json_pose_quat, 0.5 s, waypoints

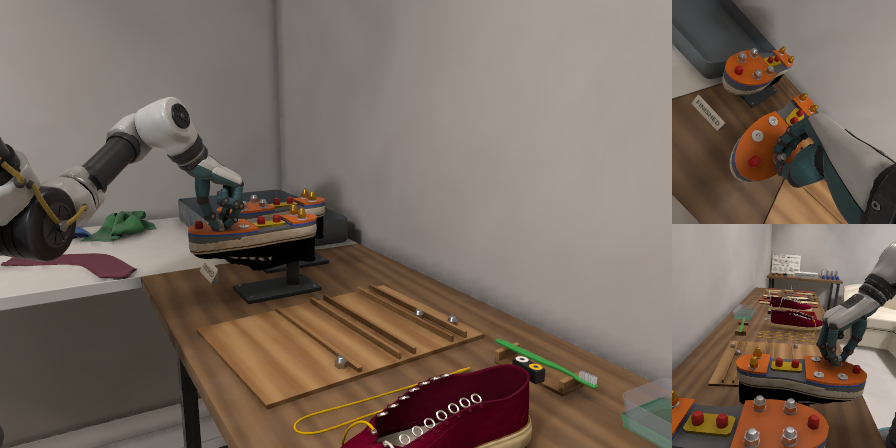R 574 -247 169, 0 1 -100, 82 -57 -1, 8, tips 9 35 123, 25 57 125, 6 59 125, -10 40 59, -21 40 53. Base. Camera -403 -687 418, 95 20 -24, 21 -98 -1
{"arm": {"position": [0.574, -0.247, 0.169], "rotation": [0.005, -0.887, -0.463, -0.004], "gripper": 0.008, "thumb": [0.009, 0.035, 0.123], "index": [0.025, 0.057, 0.125], "middle": [0.006, 0.059, 0.125], "ring": [-0.010, 0.040, 0.059], "little": [-0.021, 0.040, 0.053]}, "base": [0.000, 0.000, 0.000]}

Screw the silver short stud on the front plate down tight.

{"arm": {"position": [0.573, -0.247, 0.170], "rotation": [0.002, -0.999, 0.042, -0.002], "gripper": 0.000, "thumb": [0.022, 0.057, 0.115], "index": [0.022, 0.048, 0.121], "middle": [0.006, 0.049, 0.120], "ring": [-0.010, 0.041, 0.057], "little": [-0.021, 0.041, 0.051]}}
